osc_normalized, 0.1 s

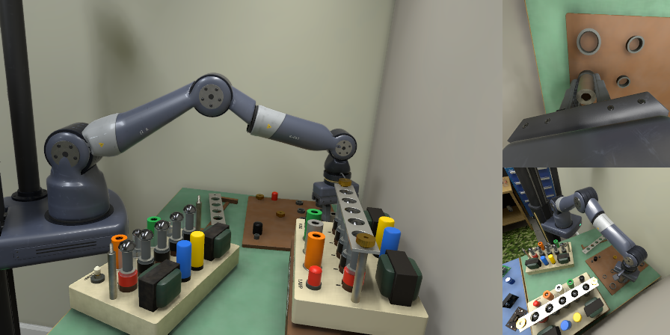R 663 -283 834, 5 -1 -100, -98 17 -5, 29. Base. Camera 33 -991 1255, 44 85 -29, 89 -44 7

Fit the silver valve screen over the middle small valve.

[-0.005, 0.001, 0.004, -0.007, -0.040, 0.000, 1.00, 0.000, 0.000, 0.000]
